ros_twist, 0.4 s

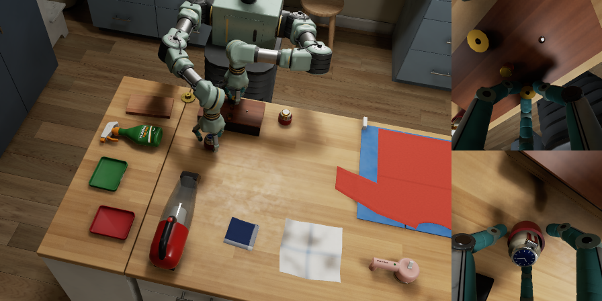R 600 -16 33, 0 0 -100, -1 100 0, 67, tips 0 -42 147, 36 20 147, -36 21 147. L 406 33 80, 0 0 -100, -15 -99 0, 17, tips 0 18 146, 13 -8 147, -13 -9 146. Base. Camera 1658 225 1439, -59 -10 -80, -22 98 3

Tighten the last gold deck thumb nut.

right_twist: {linear: {x: 0.000, y: 0.000, z: 0.000}, angular: {x: 0.00, y: 0.00, z: 0.00}}
right_gripper: {position: 0.068}
right_thumb: {thumb_x: 0.000, thumb_y: 0.000, thumb_z: 0.000}
right_index: {index_x: 0.000, index_y: 0.000, index_z: 0.000}
right_middle: {middle_x: 0.000, middle_y: 0.000, middle_z: 0.000}
left_twist: {linear: {x: 0.001, y: 0.000, z: -0.001}, angular: {x: 0.01, y: 0.00, z: -2.10}}
left_gripper: {position: 0.003}
left_thumb: {thumb_x: 0.000, thumb_y: -0.001, thumb_z: -0.003}
left_index: {index_x: 0.001, index_y: 0.003, index_z: -0.002}
left_middle: {middle_x: 0.000, middle_y: 0.000, middle_z: 0.000}
cmd_vel: {linear: {x: 0.000, y: 0.000}, angular: {z: 0.000}}
